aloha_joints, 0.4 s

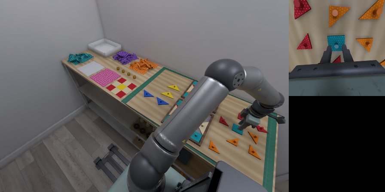R joints 98 46 -29 84 25 57 42, -231 -529 872, 0 1 -100, -6 100 1, 30. Torso joints 474. Base. Camera -18 87 1486, 43 -54 -72, -79 -62 0
[1.716, 0.801, -0.514, 1.468, 0.435, 0.996, 0.738, 0.27, 0.474, 0.000, 0.000, 0.000]

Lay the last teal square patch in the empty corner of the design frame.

[1.721, 0.814, -0.510, 1.465, 0.442, 0.982, 0.734, 0.27, 0.474, 0.000, 0.000, 0.000]
